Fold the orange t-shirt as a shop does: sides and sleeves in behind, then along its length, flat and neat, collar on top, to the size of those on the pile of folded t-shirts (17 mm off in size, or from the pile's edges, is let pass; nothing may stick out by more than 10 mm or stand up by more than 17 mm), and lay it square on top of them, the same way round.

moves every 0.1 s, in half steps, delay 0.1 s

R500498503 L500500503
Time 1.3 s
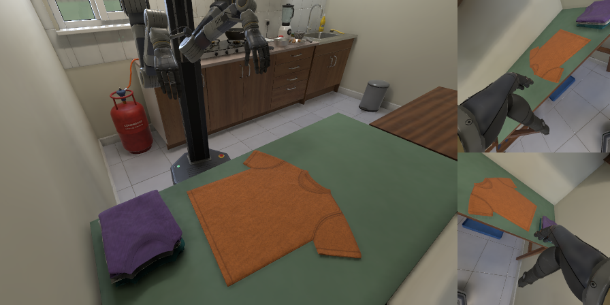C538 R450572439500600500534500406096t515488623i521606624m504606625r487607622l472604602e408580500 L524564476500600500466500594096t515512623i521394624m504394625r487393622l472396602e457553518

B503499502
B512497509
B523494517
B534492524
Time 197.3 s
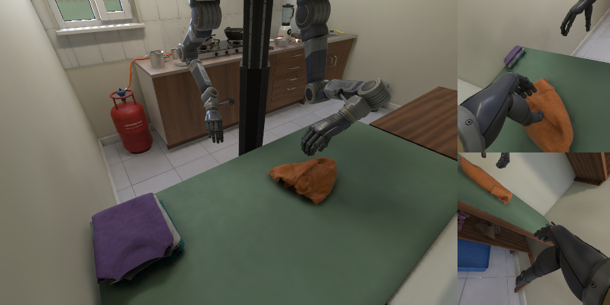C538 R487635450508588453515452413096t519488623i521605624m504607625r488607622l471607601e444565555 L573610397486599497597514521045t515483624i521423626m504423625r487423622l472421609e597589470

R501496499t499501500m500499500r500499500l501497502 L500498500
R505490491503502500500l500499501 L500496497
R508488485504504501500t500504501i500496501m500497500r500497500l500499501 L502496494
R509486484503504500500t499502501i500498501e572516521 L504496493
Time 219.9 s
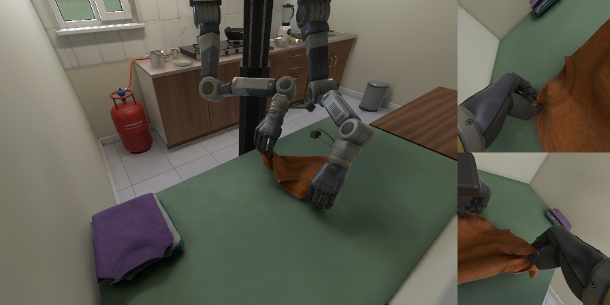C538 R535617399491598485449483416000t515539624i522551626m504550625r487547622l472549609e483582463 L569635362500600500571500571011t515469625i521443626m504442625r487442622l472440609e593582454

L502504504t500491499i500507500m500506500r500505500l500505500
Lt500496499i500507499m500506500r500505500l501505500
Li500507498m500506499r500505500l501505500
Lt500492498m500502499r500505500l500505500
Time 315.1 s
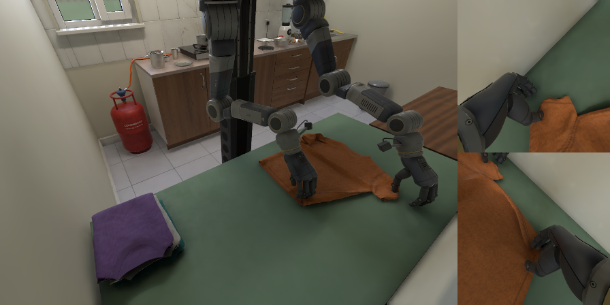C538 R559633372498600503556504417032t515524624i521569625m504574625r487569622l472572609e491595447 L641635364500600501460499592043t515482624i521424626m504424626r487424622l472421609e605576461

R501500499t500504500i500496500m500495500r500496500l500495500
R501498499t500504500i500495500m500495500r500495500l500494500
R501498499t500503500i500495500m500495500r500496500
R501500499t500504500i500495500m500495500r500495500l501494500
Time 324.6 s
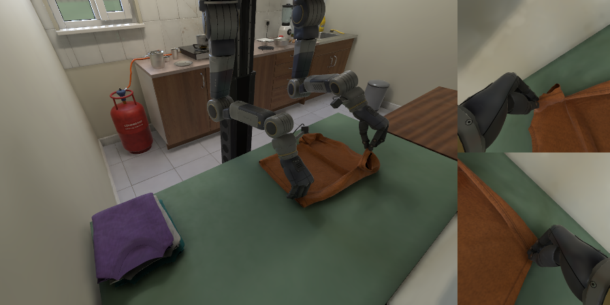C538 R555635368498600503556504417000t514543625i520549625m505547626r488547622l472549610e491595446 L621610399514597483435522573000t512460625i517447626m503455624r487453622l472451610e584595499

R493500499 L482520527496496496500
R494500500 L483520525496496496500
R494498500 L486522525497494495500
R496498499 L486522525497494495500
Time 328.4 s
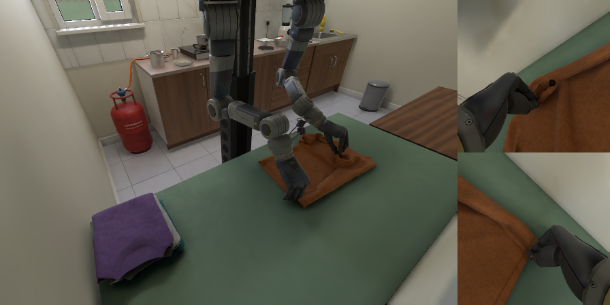C538 R552635367498600503556504417000t514543625i520549625m505547626r488547622l472549610e491595448 L610632419531592475429540558000t512460625i517447626m503455624r487453622l472451610e574592526

Lt502504498i502495499m500488501r500490500l500489500
Lt500507499i500489500m500490501r501492500
Lt501508500i500491499m500491501r500493500l500493500
Li500496500m500495501l501496500
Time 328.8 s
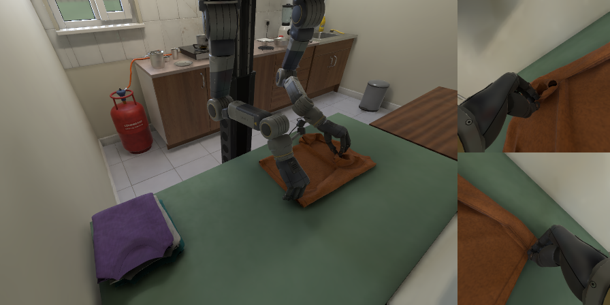C538 R552635367498600503556504417000t514543625i520549625m505547626r488547622l472549610e491595448 L610632419531592475429540558003t515462624i521443626m504445625r487444622l472441610e574592526

Lt500502500i500501499r500497500
Lt500501500i499500500m500497500r500497500l501497500
Lt500504500i500496500m500494500r500495500l500495500
Lr500495500
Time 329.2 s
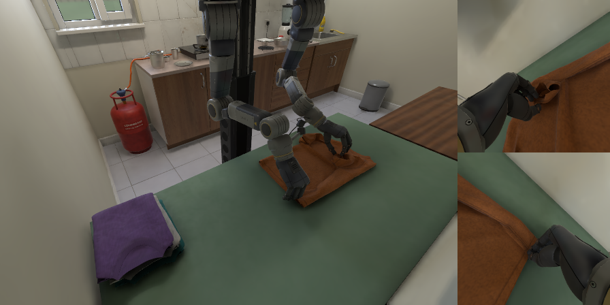C538 R552635367498600503556504417000t514543625i520549625m505547626r488547622l472549610e491595448 L610632419531592475429540558014t515468624i521439625m504439625r487438622l473436610e574592526

Lm500497500
Lt500502500m500499500l500498500
Lt500505500i500496500m500496500r500496500l500495500
hold
hold
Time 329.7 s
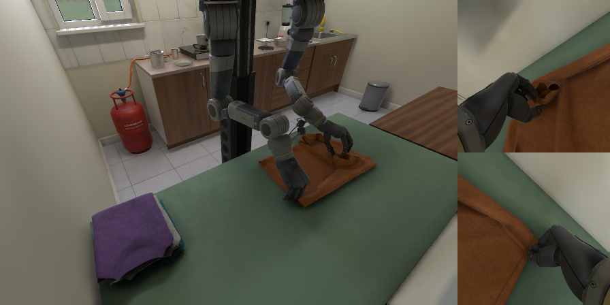C538 R552635367498600503556504417000t514543625i520549625m505547626r488547622l472549610e491595448 L610632419531592475429540558023t515472624i521434625m504434625r487433622l472431610e574592526

hold
hold
R499494501 L499492504i500499500m500499500r500499500
R499486501499500499500t503518492i500491496m500495497r499501500l500501500 L499484504500500503500t500502500i500498500m500498500r500498500l500498500
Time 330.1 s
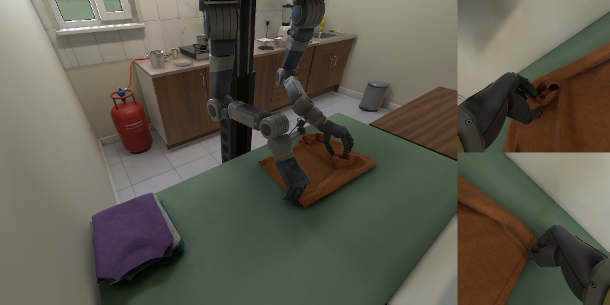C538 R552635367498600503556504417000t514543625i520549625m505547626r488547622l472549610e491595448 L610632419531592475429540558029t515476624i521431625m504431625r487430622l472428610e574592526

R499478501t502506497i501500499m499504499r499507500l499506500 L496476504503500505500
R496472502497500497500t502500499i500503500m500505500r500506500 L498466506504502504500t500503500i500497500m500498500r500497500l500497500
R494466500t501490500i500512501m500511501r500515501l500512500 L496460507506504505500i500498500r500498500
R493462502497498497500t501498500i500508501m500504500r500503500l501503500 L496458510508504509500t500502500i500498500m500498500r500498500
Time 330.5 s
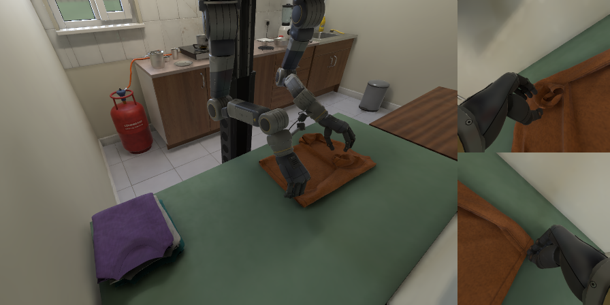C538 R551630367499600501556502417000t514540624i521550625m504552625r487553622l471555610e491595448 L609626420528593477428536559034t515478624i521428625m504428625r487427622l472425610e573592527

R490460502496496496500t501491500i500511499m500509499r500508499l500506500 L499456513509508511500
R486462504497494497500t501498500i500503499m500503499r500501499l501502500 L504458517512514511500t500502500i500498500m500498500r500498500l500498500
R481464507496494499500t500490500i500509499m500511500r500510500l499510500 L507462522512518511500
R475464507496496499500t500496500i500503500m500504500r500504500l501505500 L510462528512518511500t500502500i500498500m500498500r500498500l500498500
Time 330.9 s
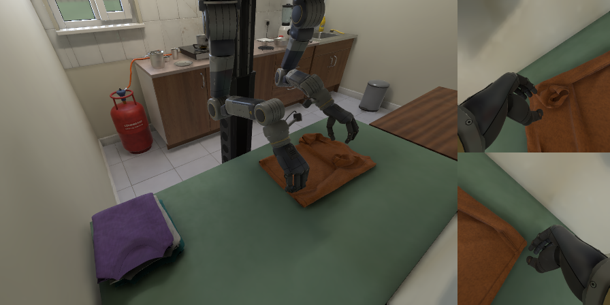C538 R549621367501600499558498419012t515534624i521560625m504560625r487561621l472562610e491595449 L609617423519597483431526567038t515480624i521426625m504426625r487425622l472424610e573592527

R471464509497496497500t500489500i500510500m500510500r500510500l501509500 L515464532512518511500
R468466509497494497500t500496500i500503500m500503500r500503500l501504499 L516468533510518509500t500502500i500499500m500498500r500499500l500498499
R469472508497494497500t500491500i500510500m500509500r500509500l500510499 L516472533509516508500
R474478509t500497500i500503500m500503500r500503500l500504500 L513478530509514508500i500499500r500499500l500499500
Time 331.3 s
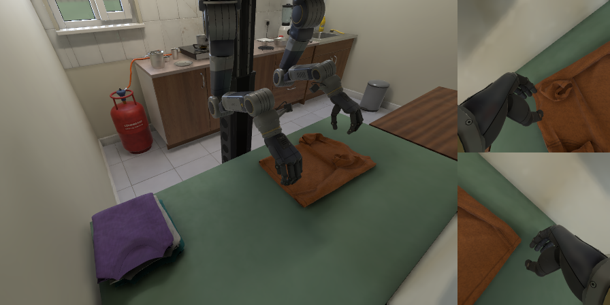C538 R543614369503600496561495421029t515525624i521569625m504569625r487570622l473571609e491595452 L612610430509599489439515578042t515482624i521424625m504424626r487424622l472422609e571591526

R478484507499498499500t500494500i500506500m500506500r500506500l500507500 L510486522507512507500
R485488505t500496500 L508490515504508504500
Ri500503500l500503500 L503494508
hold
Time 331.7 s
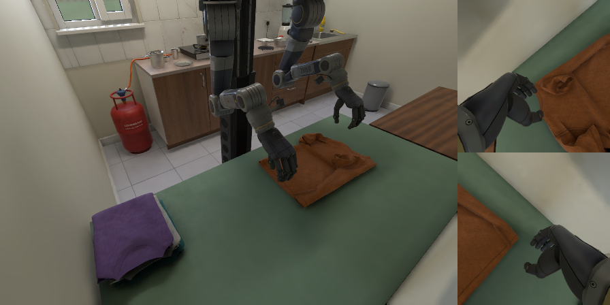C538 R539611370504600495563493422042t515518624i521575625m504575625r487576622l473579609e491595455 L614607434504600493445509583043t515482624i521424625m504424626r487423622l472421609e570592524

hold
R499498501
Lt501499500i500501500m500501500r500501500l500501500
L501500496500498500500
L503502487501498501500t501500500r500503500l500503500
L504504477503496503500t500494500i500503500m500502500r500502500l500502500
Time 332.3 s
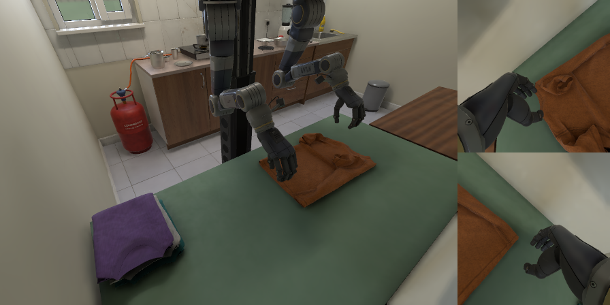C538 R539610370504600495562494422043t515518624i521576625m504576625r487577622l473579609e491595455 L614607434504600493444508583042t515482624i521424625m504424625r487424622l472422609e570592524

L505506467504496504500t500498500i500503500m500504500r500503500l500502500
L506508460506496505500i500501500m500501500r500503500l500503500
L507510456506494505500t500494499i500504499m500503499r500505500l500505500
L508514454507492504500t500498500i500503500m500504500l500503500
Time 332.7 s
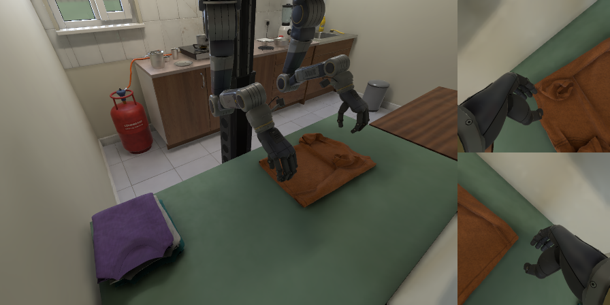C538 R539611370504600495562494422043t515518624i521576625m504576625r487577622l473579609e491595455 L616609427501600496442504581037t515479624i521427625m504427625r487427622l472425609e575594514

L509516457507494504500t500497500i500504500m500505500r500505500l500505500
L509518460506494505500t500498500i500503500m500504500
L510520461506494505500t500497500i500504500m500505500r500505500l501506500
L509522463506494505500i500504500m500505500
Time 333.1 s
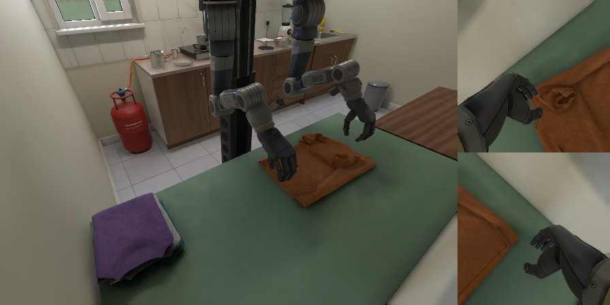C538 R539611369504600495562494422043t515518624i521576625m504576625r487577622l473579609e491595455 L618612417498600502438497578028t515475624i521431625m504432625r487433622l472431609e581595503

L509524465506494505500t500497500i500504500m500505500r500505500l500505500
L511524467506494505500i500504500m500504500
L511526467506494505500t500497500i500504500m500504500r500504500l500503500
L511530467506494505500t499497500i500504500l500502500
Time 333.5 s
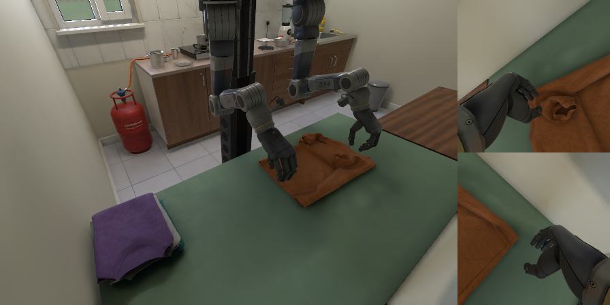C538 R539611370504600495562494422043t515518624i521576625m504576625r487577622l473579609e491595455 L620618409493599507434490575020t516472624i521436625m504438625r487438622l472436609e585594494

L511534470504496504500t499497500i500504500m500503500r500503500l500503500
L510538477503496505500t500496500i500504500
L508540485503496505500m500502500
L504536493t500496500
